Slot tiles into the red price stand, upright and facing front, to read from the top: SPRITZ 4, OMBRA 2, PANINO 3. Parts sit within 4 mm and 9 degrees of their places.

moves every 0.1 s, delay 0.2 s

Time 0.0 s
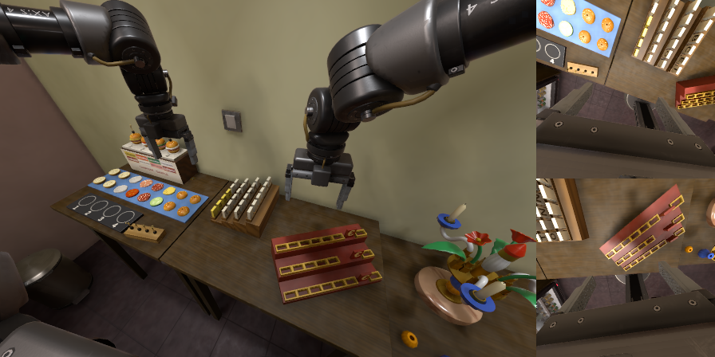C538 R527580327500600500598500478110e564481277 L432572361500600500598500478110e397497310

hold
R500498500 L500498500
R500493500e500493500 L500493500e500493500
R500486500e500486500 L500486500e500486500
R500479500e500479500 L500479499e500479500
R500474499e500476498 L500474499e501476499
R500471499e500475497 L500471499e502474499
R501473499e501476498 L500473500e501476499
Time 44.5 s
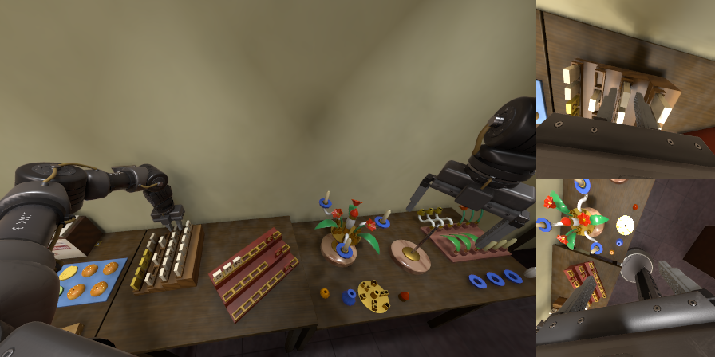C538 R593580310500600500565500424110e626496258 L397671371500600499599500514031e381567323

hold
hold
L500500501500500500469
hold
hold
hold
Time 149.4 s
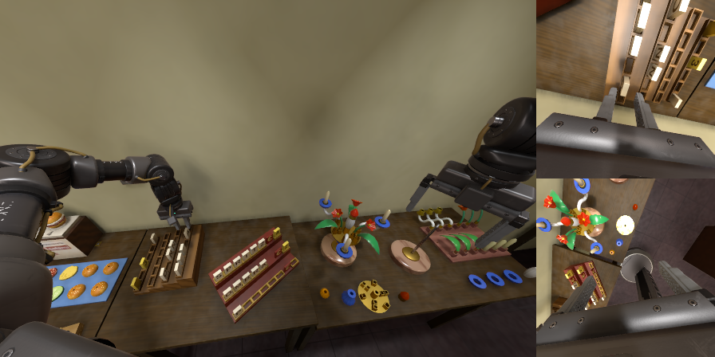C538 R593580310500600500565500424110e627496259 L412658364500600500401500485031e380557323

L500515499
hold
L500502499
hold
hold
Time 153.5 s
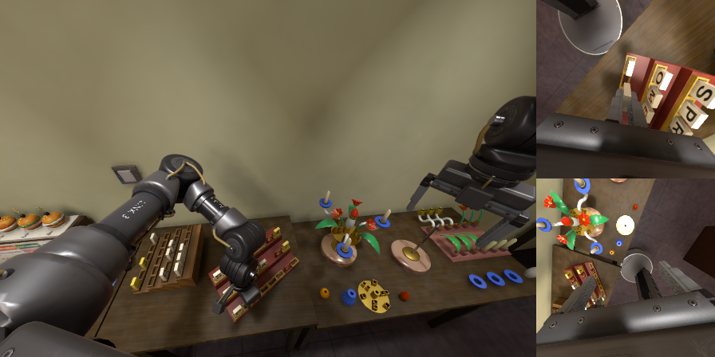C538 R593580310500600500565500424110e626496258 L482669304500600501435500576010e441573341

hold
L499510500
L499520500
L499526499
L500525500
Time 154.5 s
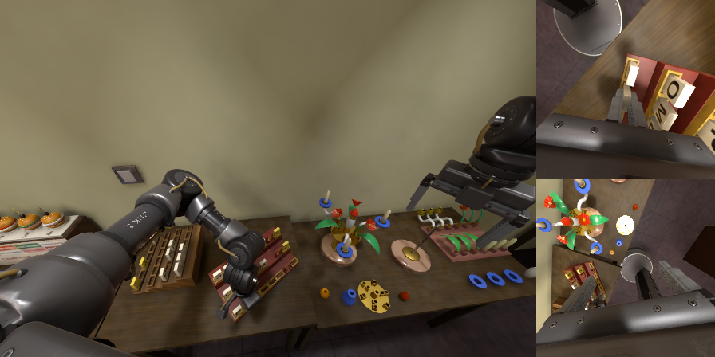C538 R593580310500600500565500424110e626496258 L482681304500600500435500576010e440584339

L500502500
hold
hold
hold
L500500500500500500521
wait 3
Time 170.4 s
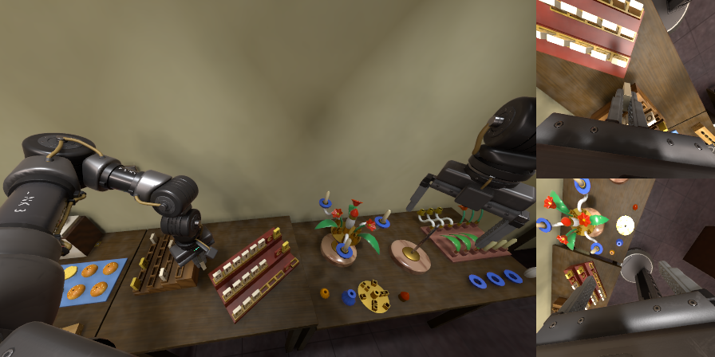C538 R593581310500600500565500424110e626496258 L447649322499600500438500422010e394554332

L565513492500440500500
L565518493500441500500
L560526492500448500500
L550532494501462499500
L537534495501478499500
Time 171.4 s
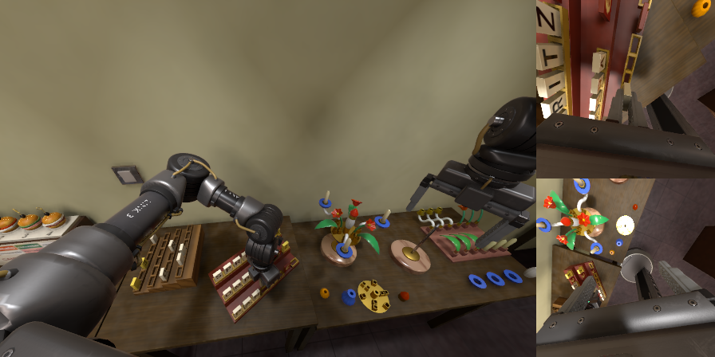C538 R593580310500600500565500424110e626496259 L496668317500600500564500423010e447573341

hold
L500510499e502505499
L499520499e503512497
L499526499
L499525501
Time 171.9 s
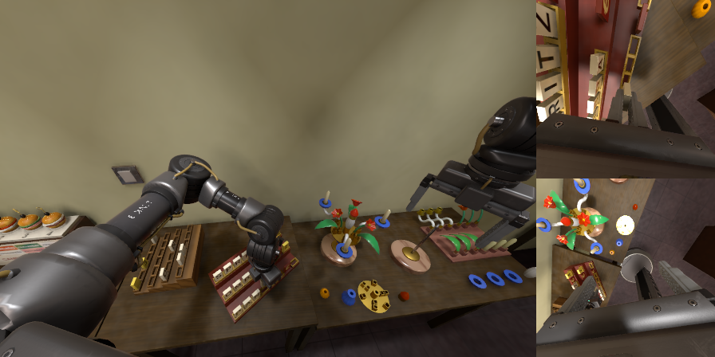C538 R593580310500600500565500424110e626496259 L497670317500600500564500423010e448574341

L500521500
L500516500
L500512500
L500509500
hold
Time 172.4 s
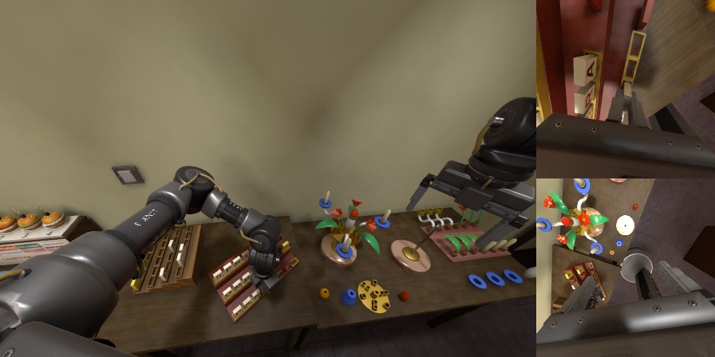C538 R593580310500600500565500424110e626496259 L497681316500600500564500423010e448582339

hold
hold
L499500500500500500521
hold
hold
hold
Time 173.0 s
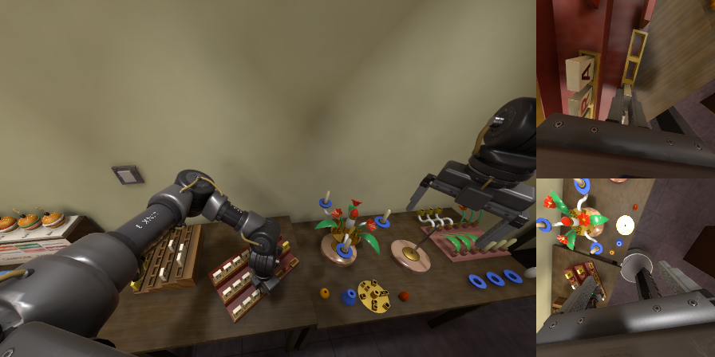C538 R593580310500600500565500424110e626496259 L497683317500600500564500423010e448583338

hold
hold
L501498500
L501492500
L500483499
L500468500
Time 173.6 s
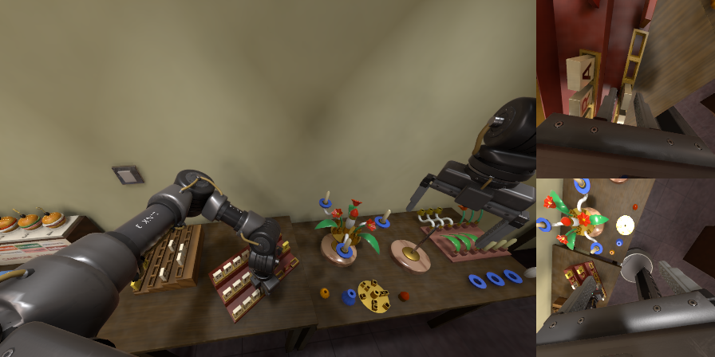C538 R593580310500600500565500424110e626496259 L496683317500600500564500423031e448583338

L499455500e500464508
L496451501
L490456503500499501500
L476467508500496500500
L461478515500493500500
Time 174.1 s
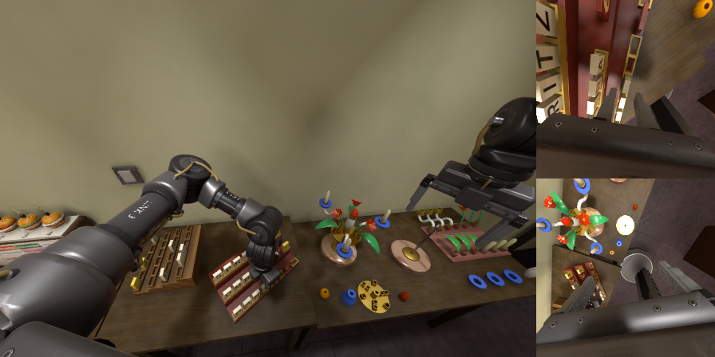C538 R593580310500600500565500424110e626496259 L496667317500600500564500423031e447571341

L449490519499488500500
L444496520499484500500
L443499520500481500500e438492492
L444499520500481500500e438491488
L446498520500480501500e441495484
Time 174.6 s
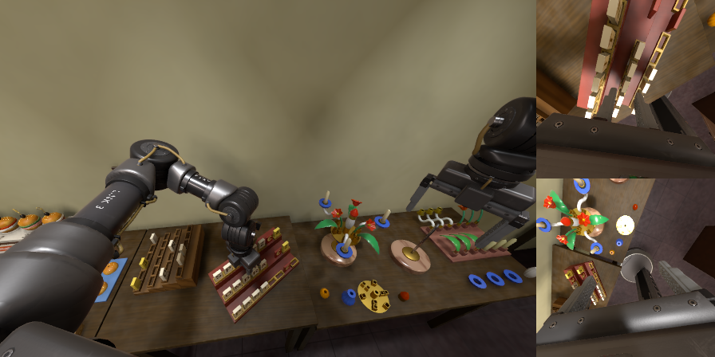C538 R593580310500600500565500424110e626496259 L478658323500600500575500434031e426563342

L446498520500480501500e442495481
L445499521500480500500
L444500520500481500500
L444499520500481500500
L444499520500480501500
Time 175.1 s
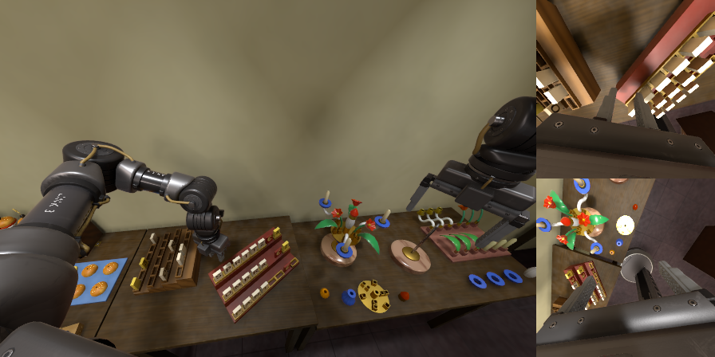C538 R593580310500600500565500424110e626496259 L451656333500600500592500462031e397559334

L445499520500480500500e462495473
L446499520500480500500
L445501520500481500500
L446503520500482501500
L450505519500486501500
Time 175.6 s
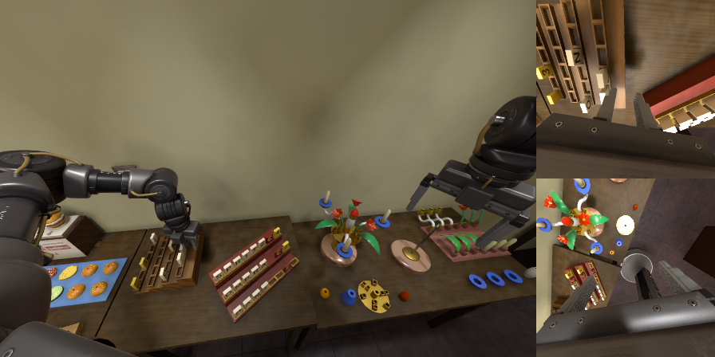C538 R593580310500600500565500424110e626496259 L424656343500600499600500493031e376558320

L455506517501490500500
L467506512501494500500
L479505507
L491503503
hold
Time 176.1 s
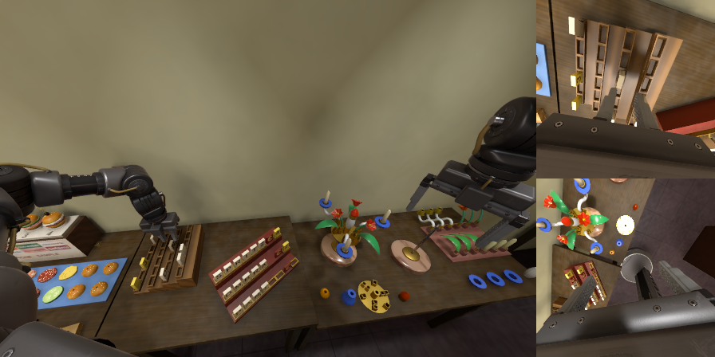C538 R593580310500600500565500424110e627496259 L402659351500600500599500515031e367559311

hold
hold
L500499500
hold
hold
L501499500
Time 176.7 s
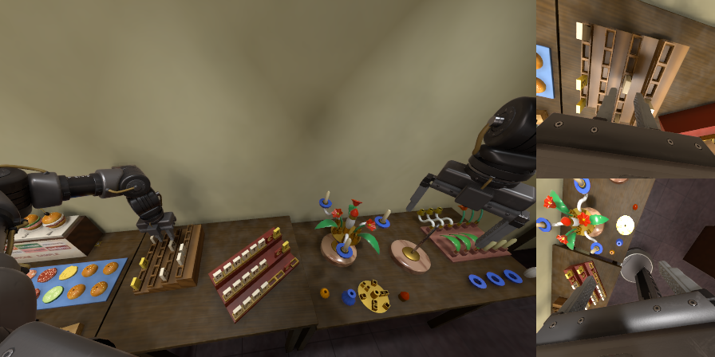C538 R593580310500600500565500424110e626496259 L399659352500600500599500516031e367560310

hold
hold
L500500500
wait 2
L500511500e504502505
L501522500500501500500
L501530500
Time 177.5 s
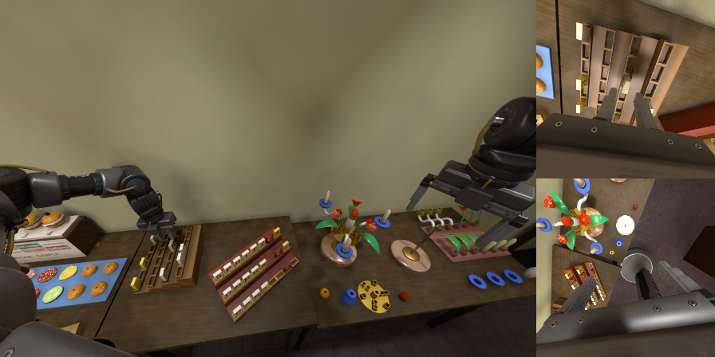C538 R593580310500600500565500424110e626496259 L399659352500600500599500516031e367560311

L501530501
L500524500
L500515500
L500507500
L500502500
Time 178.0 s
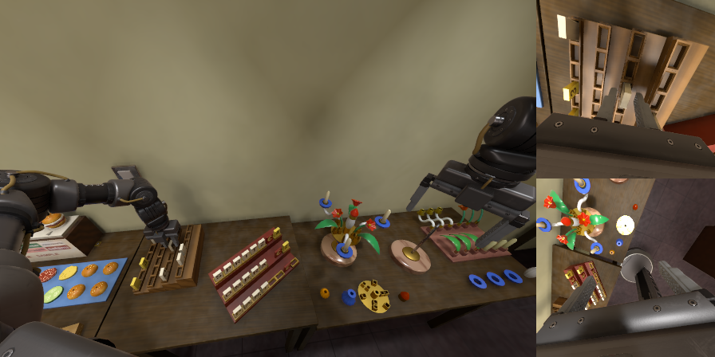C538 R593580310500600500565500424110e626496258 L400672352500600500599500515031e370565313

hold
hold
L500500500500500500469
hold
hold
hold
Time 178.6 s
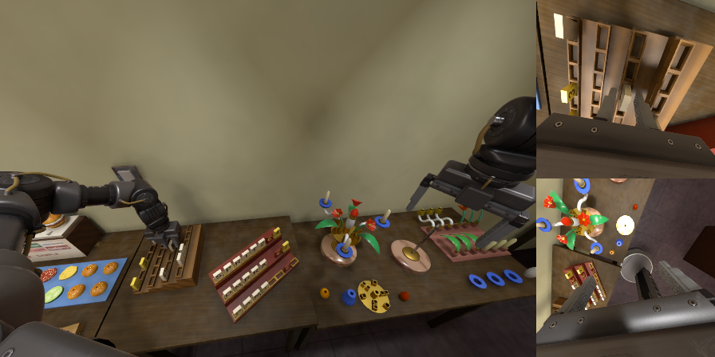C538 R593580310500600500565500424110e626496259 L400673352500600500599500515031e370566314

hold
hold
L500498500
L500491500
L500482500
L500466499
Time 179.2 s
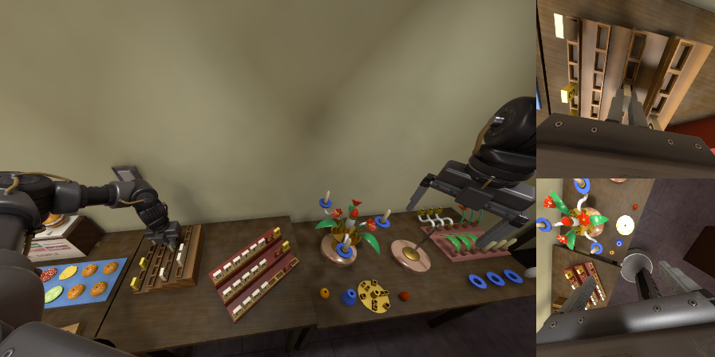C538 R593580310500600500565500424110e626496259 L400673352500600500599500515011e370566314

L500453500e491475493
L501445499
L505447498
L516459495499501500500
L530474492499503500500
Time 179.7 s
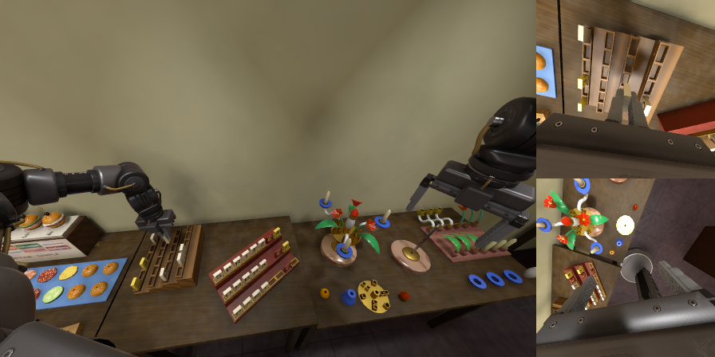C538 R593580310500600500565500424110e626496259 L400654352500600501599500515011e367557310

L545489488499508501500
L554499485500513501500
L559505483500517500500e529499528
L559507483500518499500e533500529
L559507483499519499500e539500531
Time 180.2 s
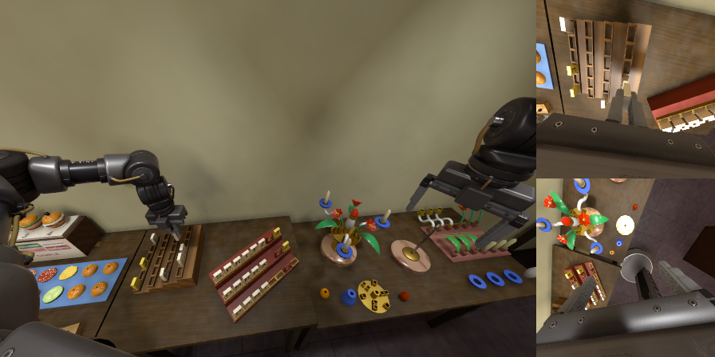C538 R593580310500600500565500424110e627496259 L418645347499600500600501503011e371553315

L558507483500519499500
L558507483500519500500
L558507483500519500500
L558507483500520500500
L558507483500520500500
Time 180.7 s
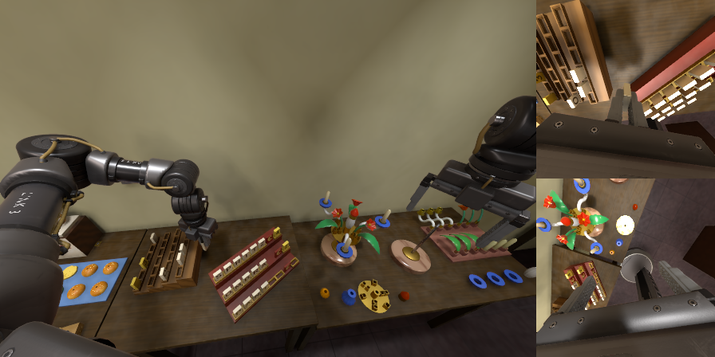C538 R593580310500600500565500424110e626496259 L446648339499600500596501471011e390554329

L559506484500519499500e560505521
L558507484499519499500
L558509483500519500500
L557512483500519500500
L555517484500517500500
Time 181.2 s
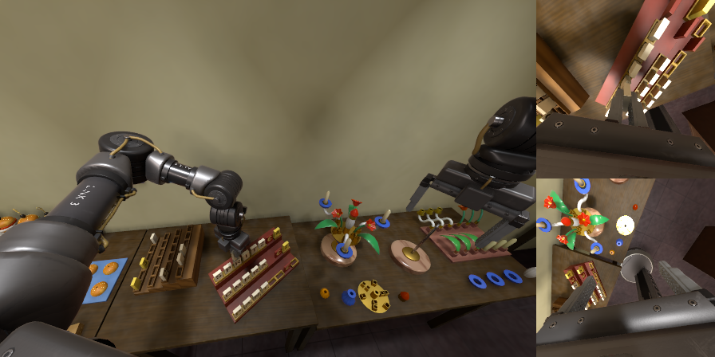C538 R593580310500600500565500424110e626496259 L474652331500600500582500442011e417557340

L552523485500514499500e557519499
L544529487500510499500e549522496
L535532490500506499500
L523527493
L514518496
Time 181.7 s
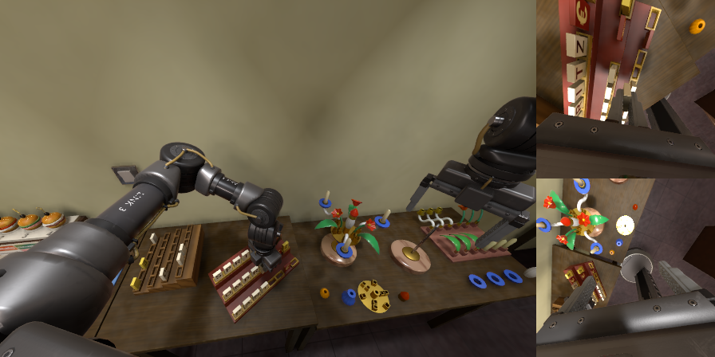C538 R593580310500600500565500424110e626496259 L498662324499600500566500425011e445565342

L507508498501500500500
L502503499
hold
hold
hold
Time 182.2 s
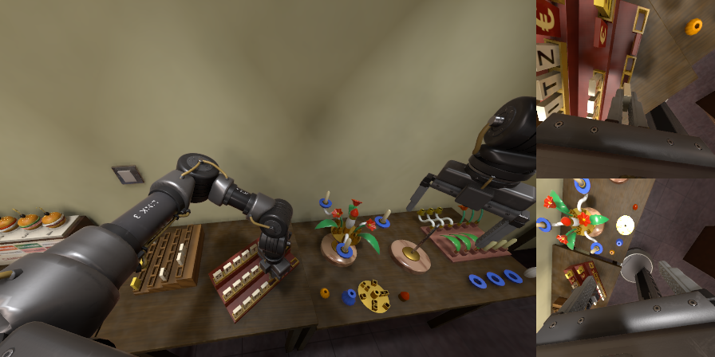C538 R593580310500600500565500424110e626496259 L504669323500600500565501424011e453572340

hold
L499500500
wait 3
L500510500
L501520500500501499500
L500527500
L500526501
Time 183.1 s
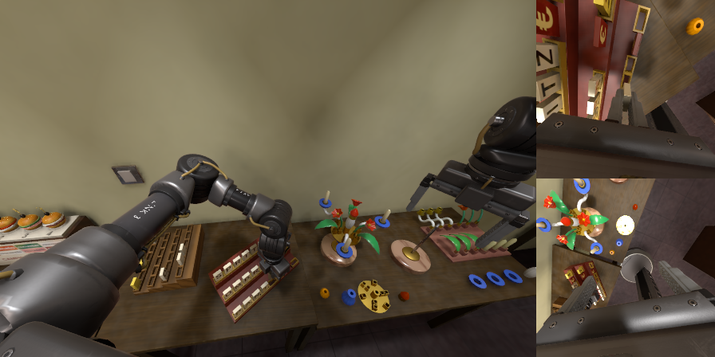C538 R593580310500600500565500424110e626496259 L504671323500600500565500424011e453572340

L500522500
L500517500500500500500
L500512499
L500508500
L500504500
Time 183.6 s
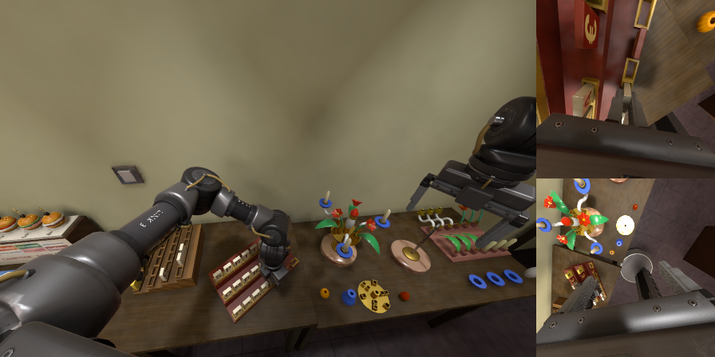C538 R593580310500600500565500424110e626496259 L504682323500600500564500423011e453581338

hold
hold
hold
L500500500500500500521
hold
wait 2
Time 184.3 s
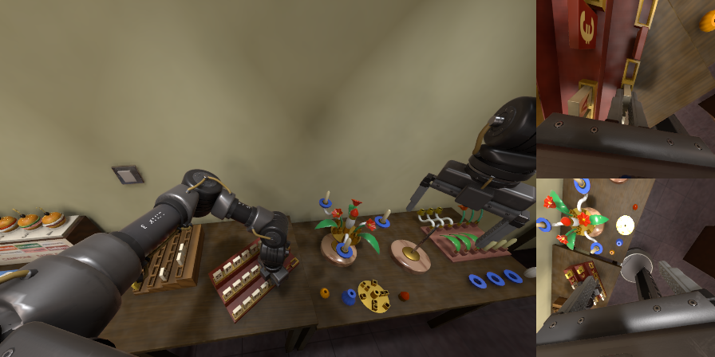C538 R593580310500600500565500424110e626496259 L504683323500600500564500423011e454583338

hold
hold
L499495499e500493502
L499487500
L500473500
L500458500
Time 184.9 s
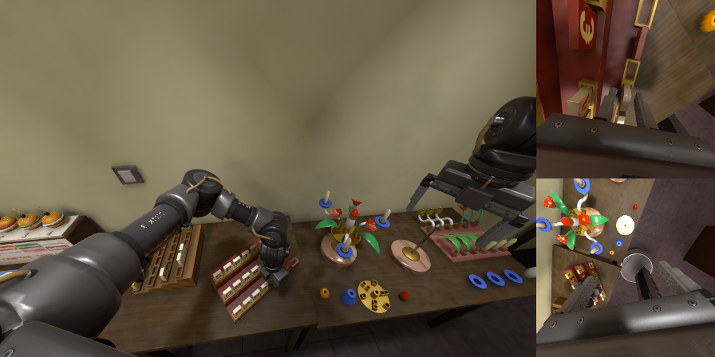C538 R593580310500600500565500424110e626496259 L504683323500600500564500423032e454582338

L495451500
L486453500500499500500
L470465500500496500500e471472507
L453479500499491500500e456481505
L442489501499485500500
